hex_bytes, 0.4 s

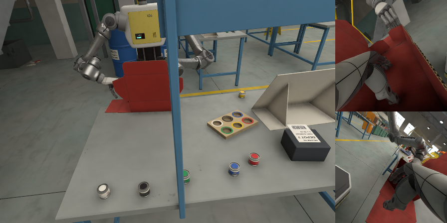R -340 561 1128, 25 97 3, 96 -25 8, 64, tips 12 11 134, 25 91 135, 6 91 135, -11 91 131. L -95 592 1037, -1 100 -2, 98 2 19, 90, tips 10 3 133, 25 -104 136, 7 -104 135, -11 -105 131. Base. Camera 1409, -4 54 84, 100 8 0

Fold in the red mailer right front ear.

60BA8B85E8D17D885D6198008008008008008008008008008008008008008008008008008001ED8008008008008008007FE7F17FF800800800800800800
